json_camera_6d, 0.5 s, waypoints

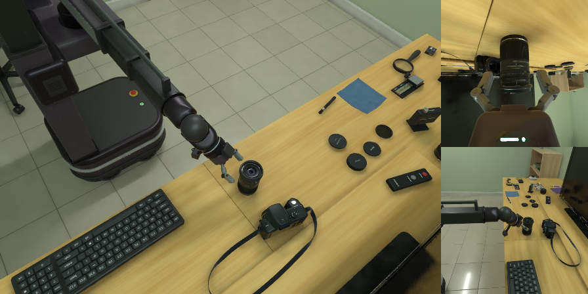R 50 70 944, 61 62 49, 33 -76 55, 70. Camera 889, 5 -56 -82
{"arm": {"position": [0.050, 0.070, 0.944], "rotation": [-0.717, 0.178, 0.674, 0.331, -0.765, 0.553], "gripper": 0.070}}

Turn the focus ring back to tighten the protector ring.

{"arm": {"position": [0.053, 0.079, 0.954], "rotation": [-0.705, 0.189, 0.684, 0.332, -0.764, 0.553], "gripper": 0.070}}
